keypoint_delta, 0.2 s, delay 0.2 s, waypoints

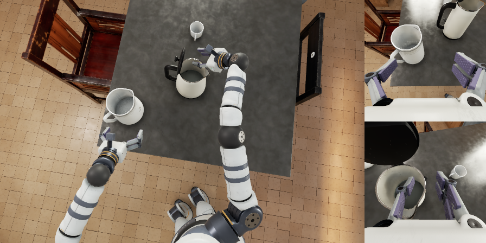R 74 895 448, -56 71 43, 51 -12 85, 50. L -227 851 115, 13 71 69, 99 -3 -16, 120. Camera 1878, 0 98 18, 100 0 0

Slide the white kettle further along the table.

R544455457469505445531493551 L500500500500501500500501501
